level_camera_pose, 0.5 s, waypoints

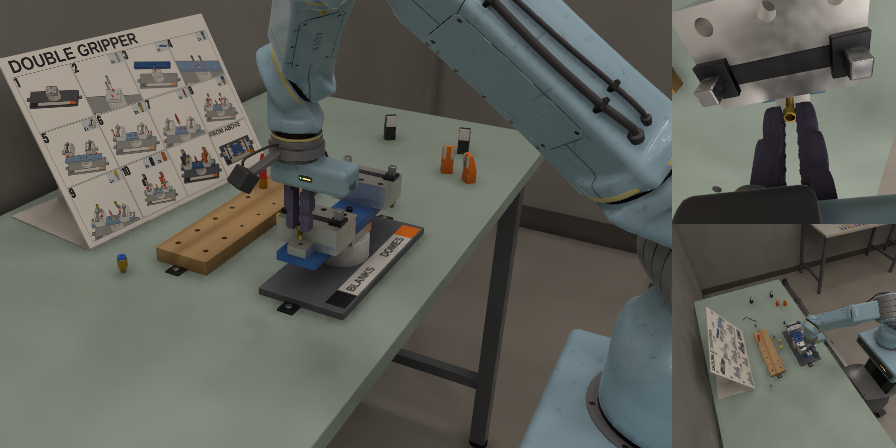R -42 430 858, 0 100 0, 89 1 -46, 8. Base. Camera 549, 1 45 89, 100 -2 0
R490607464500600500589501454008 B500500500

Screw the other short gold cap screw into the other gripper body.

R490608464500600500589500454000
